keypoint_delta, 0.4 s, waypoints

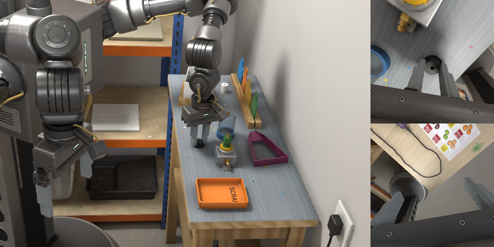R -171 634 715, 0 100 0, -42 0 -91, 110. L 104 907 1278, 0 100 0, -90 0 -44, 25. Base. Camera 926, 4 55 83, 100 -7 0

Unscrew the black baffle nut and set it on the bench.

R500500500 L500500500486500493515500507 B500500499
